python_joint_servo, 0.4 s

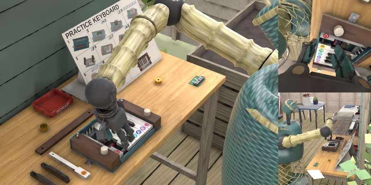R joints 108 -1 89 105 -67 -102 -165, 475 224 83, -1 -32 -95, 100 -1 0, 55. Torso joints 429. Camera -189 1017 1049, 47 -64 -61, -80 -60 0
arm.servo_j([1.890, -0.021, 1.554, 1.824, -1.177, -1.786, -2.874])
arm.gripper.move(0.055)
torso.move(0.429)

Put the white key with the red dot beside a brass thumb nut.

arm.servo_j([1.886, -0.018, 1.553, 1.828, -1.186, -1.774, -2.872])
